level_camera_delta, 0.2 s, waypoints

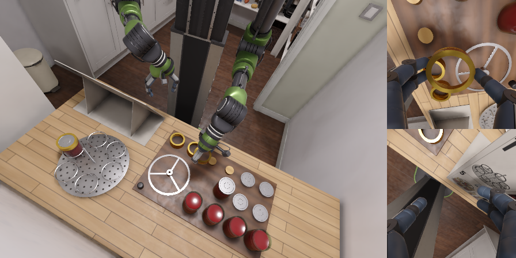R -47 568 552, 0 100 0, -96 0 -28, 77, tips 0 -48 146, 12 47 147, -12 47 147. L 136 654 311, -1 100 0, -68 0 -73, 65, tips 0 40 145, 12 -41 147, -12 -41 146. Base. Camera 800, 13 83 54, 99 -15 0

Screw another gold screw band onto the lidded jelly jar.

R500500500500500500501t500499500i500500500m500499500 L550500440499467499486t500488499i500511499m500511499 B501500500
